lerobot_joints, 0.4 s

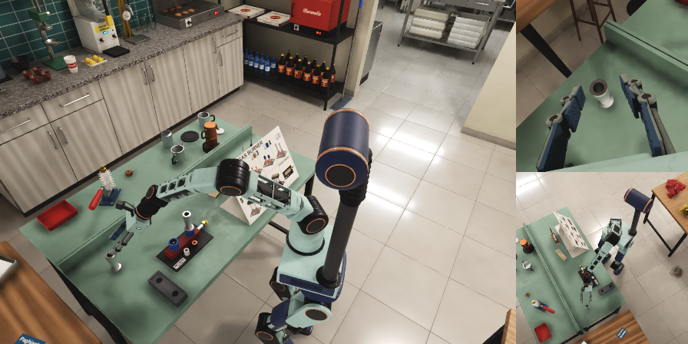R joints -36 44 -32 92 91 31 89, 721 236 151, 59 40 -70, 57 -82 1, 58. Torso joints 370. Base. Camera -18 810 1199, 21 -72 -66, -96 -30 1
{"j1.pos": -35.5, "j2.pos": 43.5, "j3.pos": -32.1, "j4.pos": 91.8, "j5.pos": 90.7, "j6.pos": 31.2, "j7.pos": 88.7, "grip.pos": 42, "t1.pos": 370.1, "forward.pos": 0.0, "left.pos": 0.0, "turn_left.pos": 0.0}

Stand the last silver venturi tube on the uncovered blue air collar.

{"j1.pos": -35.1, "j2.pos": 44.2, "j3.pos": -31.0, "j4.pos": 92.4, "j5.pos": 93.5, "j6.pos": 30.4, "j7.pos": 85.7, "grip.pos": 42, "t1.pos": 370.2, "forward.pos": 0.0, "left.pos": 0.0, "turn_left.pos": 0.0}
